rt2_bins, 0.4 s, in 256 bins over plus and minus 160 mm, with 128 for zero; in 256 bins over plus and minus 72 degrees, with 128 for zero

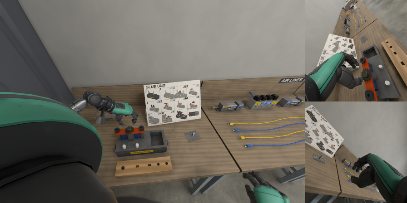R 365 -168 184, 70 11 -71, 65 31 69, 19, tips 15 30 124, 24 64 125, 6 64 125, -10 40 66, -22 39 59. L 308 365 214, 7 5 -100, -81 59 -3, 38, tips 15 -20 124, 24 -73 125, 6 -73 125, -10 -41 66, -21 -39 59. Base. Head 34 40. Camera 73 48 668, 63 44 -64, 56 -83 0

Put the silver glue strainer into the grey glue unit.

0 128 128 128 128 128 128 203 128 128 128 128 128 128 128 128 128 128 128 128 128 128 128 128 129 131 130 124 128 154 128 128 128 128 128 128 128 128 128 128 128 128 128 128 128 128 128 128 128 128
